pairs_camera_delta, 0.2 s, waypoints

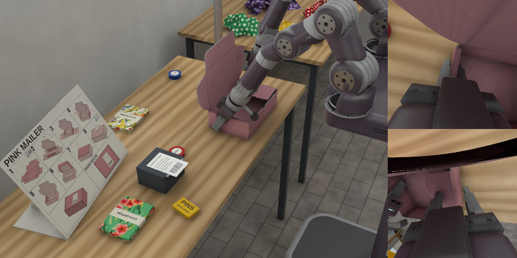R 233 -188 1887, -21 87 45, 48 -31 82, 54. L 90 -15 1767, -41 58 71, 51 -50 70, 15. Base. Camera 1076, -5 -80 -60

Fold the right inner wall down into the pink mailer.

R: position x=-5 y=+17 z=+6 rotation rx=+11.7 ry=+4.0 rz=-2.9 grip=-7 | L: position x=-2 y=+6 z=+4 rotation rx=+0.1 ry=-0.4 rz=+0.7 grip=-4 | base forward=+0 left=+0 turn_left=+0.0
